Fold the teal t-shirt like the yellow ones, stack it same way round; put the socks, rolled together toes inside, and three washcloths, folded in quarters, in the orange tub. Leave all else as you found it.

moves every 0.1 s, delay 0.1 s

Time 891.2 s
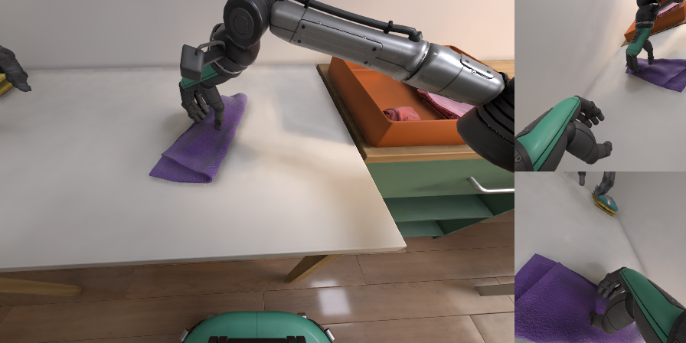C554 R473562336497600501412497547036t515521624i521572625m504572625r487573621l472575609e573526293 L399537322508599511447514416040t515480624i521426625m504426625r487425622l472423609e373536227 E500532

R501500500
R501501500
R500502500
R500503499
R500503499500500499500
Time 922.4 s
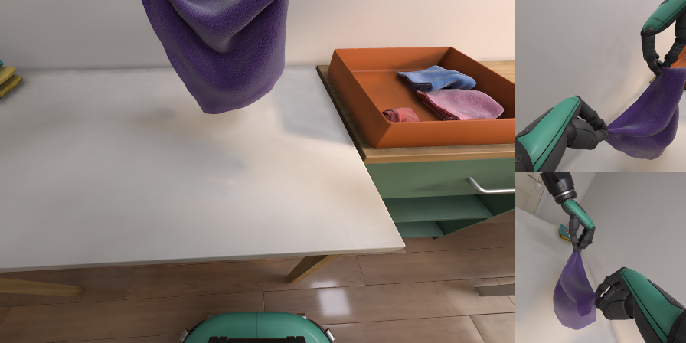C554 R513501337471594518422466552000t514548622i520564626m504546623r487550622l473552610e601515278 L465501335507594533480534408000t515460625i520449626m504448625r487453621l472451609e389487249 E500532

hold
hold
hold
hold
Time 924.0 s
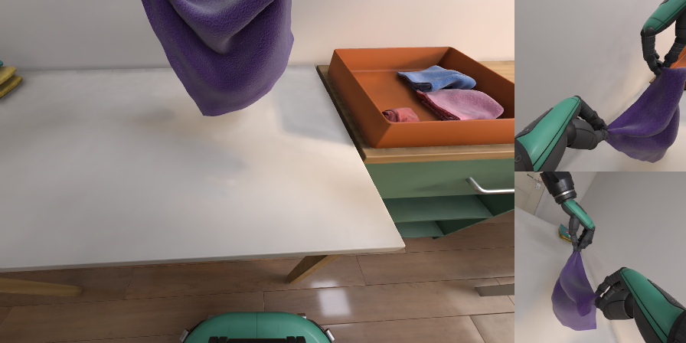C554 R513501337471594518422466552000t514548622i520564626m504546623r487550622l473552610e601515278 L465501335507594533480534408000t515460625i520449626m504448625r487453621l472451609e389487249 E500532

hold
hold
hold
hold
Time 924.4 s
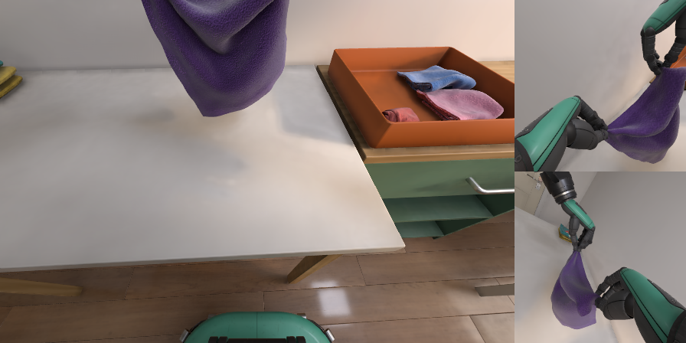C554 R513501337471594518422466552000t514548622i520564626m504546623r487550622l473552610e601515278 L465501335507594533480534408000t515460625i520449626m504448625r487453621l472451609e389487249 E500532

hold
hold
hold
hold
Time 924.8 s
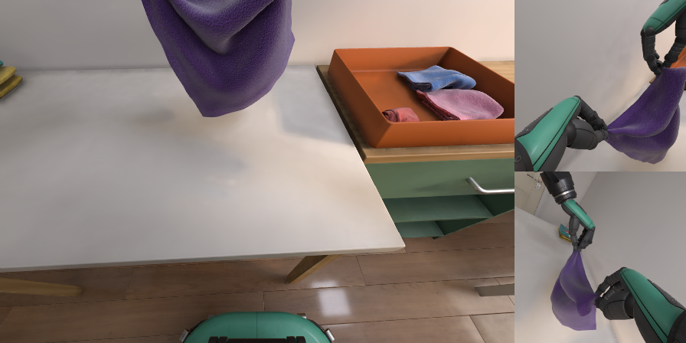C554 R513501337471594518422466552000t514548622i520564626m504546623r487550622l473552610e601515278 L465501335507594533480534408000t515460625i520449626m504448625r487453621l472451609e389487249 E500532

hold
hold
hold
R500500510 L499500510
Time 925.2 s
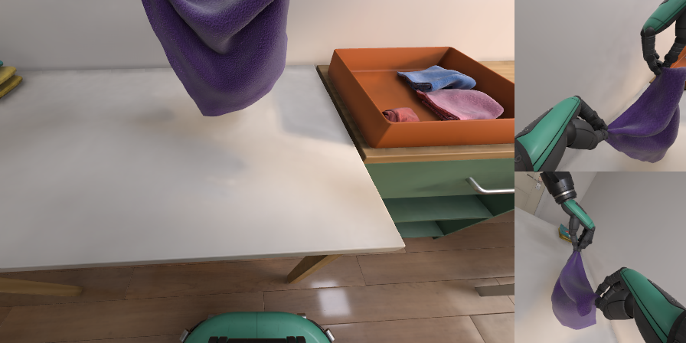C554 R513501337471594518422466552000t514548622i520564626m504546623r487550622l473552610e601515278 L465501335507594533480534408000t515460625i520449626m504448625r487453621l472451609e389487249 E500532

R500500521 L499500520501501500500
R500501527 L499500526
R499500528501499501500 L499500527501501499500
R499499527 L499500526
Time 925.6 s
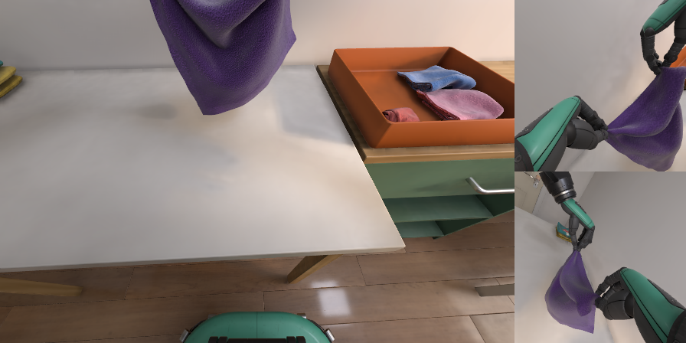C554 R513502346471594518421466552000t514548622i520564626m504546623r487550622l473552610e597515281 L465501344507594534479534408000t515460625i520449626m504448625r487453621l472451609e391486251 E500532

R499500527e486495508 L498500525502501500500
R500500527 L498500525
R500501527501500500500i500478492 L499500525502501499500
R499500525501499501500 L499499524502501499500
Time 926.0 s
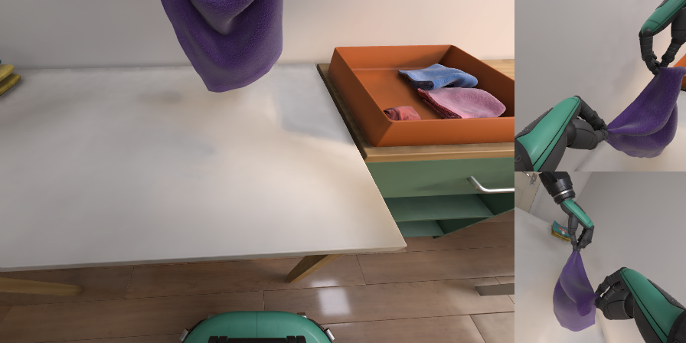C554 R513501357470594518421465551000t514548622i520564626m504546623r487550622l473552610e590512284 L464501355508593535478536409000t515460625i520449626m504448625r487453621l472451609e395486257 E500532

R499501524r500499500 L499500523
R500502522 L499501521502501500500
R500503521501499500500 L499501519
R500503519 L499501517502501499500
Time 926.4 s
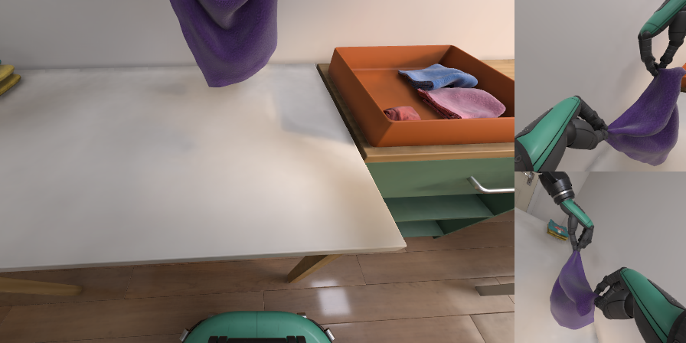C554 R513502368470594518421465550000t516549622i524564626m504545623r487549622l473552610e582511288 L464502365509593536477538410000t515460625i520449626m504448625r487453621l472451609e399486262 E500532

R499503516501499501500 L499501515502501499500
R500503514 L499501513502501499500
R500504512 L499501510502501499500
R500505509502499500500 L500502507502501500500
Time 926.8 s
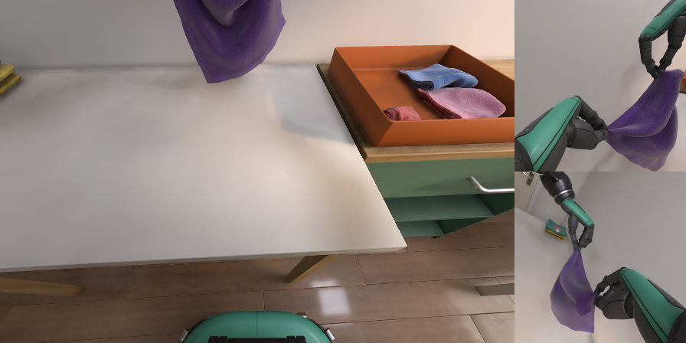C554 R513504375468593518421464549000t516549622i524564626m504545623r487549622l473552610e575510290 L464502371511592538476540411000t515460625i520449626m504448625r487453621l472451609e401487265 E500532

R500506506 L499502505502501500500
R500508502500498500500 L500504502502502500500
R500511498499497499500 L500508498500502500500
R500518493499495497500 L500516492498502500500
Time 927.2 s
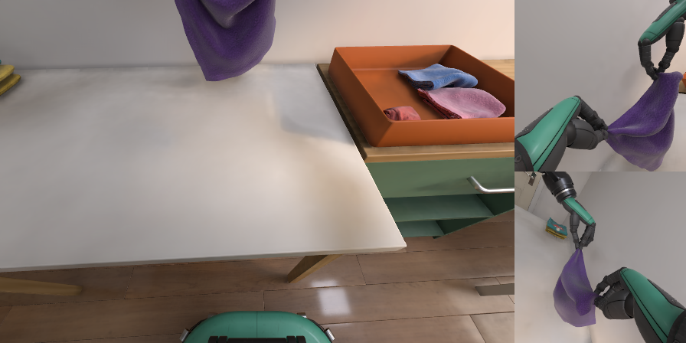C554 R512507377468593518419463546000t516549622i524564626m504545623r487549622l473552610e573511291 L464504373512591540474542413000t515460625i520449626m504448625r487453621l472451609e401488266 E500532

R500523489498494496500 L501521488497502500500
R500523486498493495500e511509498 L501522485496502501500e489508496
R500521484498494495500 L501520483496502502500
R500519481498494496500 L500518481496502501500
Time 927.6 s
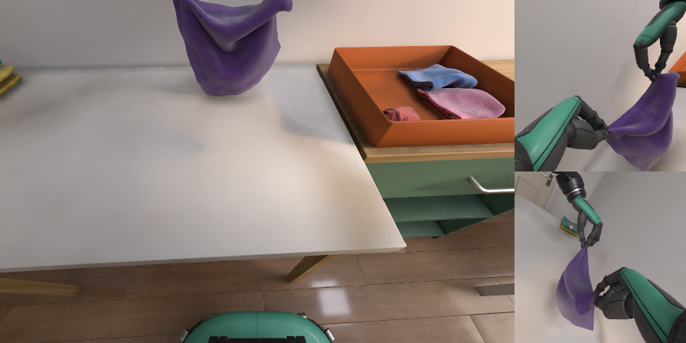C554 R512517372473595514413470539000t516549622i524564626m504545623r487549622l473552610e576516291 L464513368512593535471537412000t515460625i520449626m504448625r487453621l472451609e398491265 E500532

R500519480497494496500 L501519479495502501500
R501517481498495496500 L501518479495502502500
R501516480498495496500 L501516480496502502500
R500516479498495496500 L501515479496502501500
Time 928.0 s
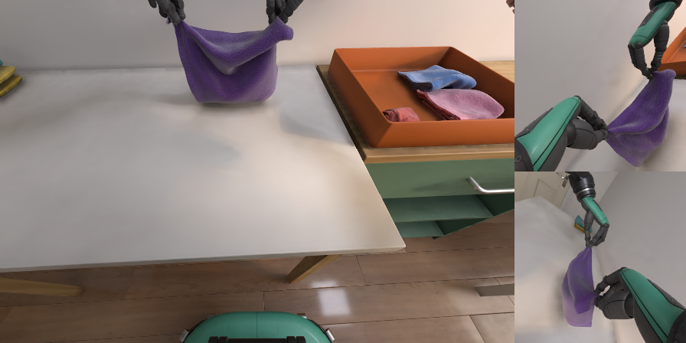C554 R513525365477597509409475534000t516550622i524564626m504545623r487549622l473552610e582520289 L464521360511595530468531411000t515460625i520449626m504448625r487453621l472451609e394493262 E500532

R500515479499495496500 L501515479495501501500
R500515479499495496500 L501515478495501502500
R500514479498494497500 L501514478496502502500
R501513478498495497500 L501513478496502502500
